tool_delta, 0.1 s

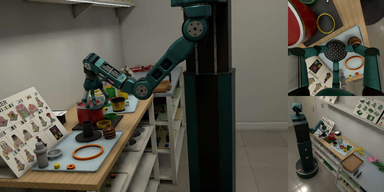R -276 393 1333, 0 100 0, 34 0 -94, 54, tips 0 -35 145, 31 18 146, -31 18 146. Base. Camera 1320, -2 26 96, 100 9 0

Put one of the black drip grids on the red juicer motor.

R500500500500500500485t500511495i488489494m512489494 B440500505
